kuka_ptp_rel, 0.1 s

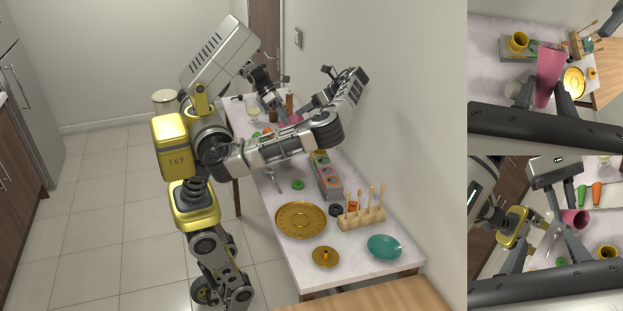R joints 112 24 -102 72 -20 94 -69, 401 -23 296, -58 49 -65, 78 57 -26, 60. L joints 118 58 -107 135 91 -42 -123, 376 68 213, 35 -61 -71, -49 -77 42, 33. Torso joints 464. Base. Camera -114 -1050 923, 19 79 -58, 95 -29 -8

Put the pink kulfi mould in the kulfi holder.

L: PTP_REL {A1 -0.68, A2 -0.45, A3 1.18, A4 -0.17, A5 2.24, A6 0.78, A7 -4.87}
L: GRIP(29.7)
